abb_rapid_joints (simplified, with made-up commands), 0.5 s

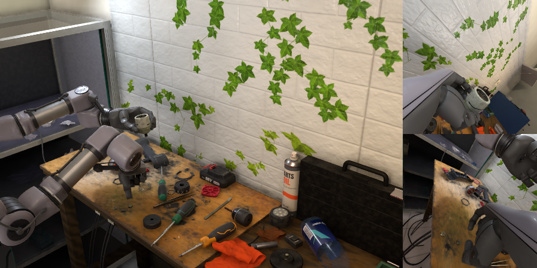R joints 29 -2 87 26 -90 -44, 590 -176 749, 0 0 -100, 64 77 0, 10, tips 15 29 108, 22 64 110, 5 43 74, -11 40 66, -27 38 59. L joints 51 -18 49 68 -56 5, 682 -157 936, -22 -97 -13, -96 24 -11, 32, tips 14 -21 124, 23 -72 125, 5 -65 125, -12 -43 56, -28 -40 51. Torso joints 328. Base. Camera -29 -1119 1462, 64 64 -43, 70 -71 -3
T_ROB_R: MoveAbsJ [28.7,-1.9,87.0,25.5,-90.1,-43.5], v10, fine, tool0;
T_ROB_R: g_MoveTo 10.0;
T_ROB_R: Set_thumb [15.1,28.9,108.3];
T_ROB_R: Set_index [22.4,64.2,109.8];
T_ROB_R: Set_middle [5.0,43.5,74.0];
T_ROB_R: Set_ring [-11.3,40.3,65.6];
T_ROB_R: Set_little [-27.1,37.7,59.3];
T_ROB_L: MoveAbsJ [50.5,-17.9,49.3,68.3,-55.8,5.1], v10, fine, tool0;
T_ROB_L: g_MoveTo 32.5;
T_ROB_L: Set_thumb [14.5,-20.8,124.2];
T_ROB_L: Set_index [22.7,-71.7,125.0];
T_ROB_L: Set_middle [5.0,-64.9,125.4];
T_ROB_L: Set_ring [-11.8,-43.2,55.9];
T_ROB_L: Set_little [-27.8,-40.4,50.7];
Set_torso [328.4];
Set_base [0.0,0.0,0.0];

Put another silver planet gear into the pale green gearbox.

T_ROB_R: MoveAbsJ [28.4,-2.1,86.3,25.3,-89.0,-44.0], v10, fine, tool0;
T_ROB_R: g_MoveTo 9.4;
T_ROB_R: Set_thumb [15.2,28.9,108.3];
T_ROB_R: Set_index [21.8,63.6,109.8];
T_ROB_R: Set_middle [5.0,43.5,73.4];
T_ROB_R: Set_ring [-11.4,40.3,65.3];
T_ROB_R: Set_little [-27.1,37.8,59.1];
T_ROB_L: MoveAbsJ [50.6,-17.9,49.3,68.3,-55.8,5.2], v10, fine, tool0;
T_ROB_L: g_MoveTo 17.8;
T_ROB_L: Set_thumb [20.3,-63.7,106.3];
T_ROB_L: Set_index [20.8,-50.8,118.8];
T_ROB_L: Set_middle [5.0,-46.5,117.2];
T_ROB_L: Set_ring [-11.7,-43.3,55.9];
T_ROB_L: Set_little [-27.6,-40.5,50.6];
Set_base [0.0,-0.1,0.0];
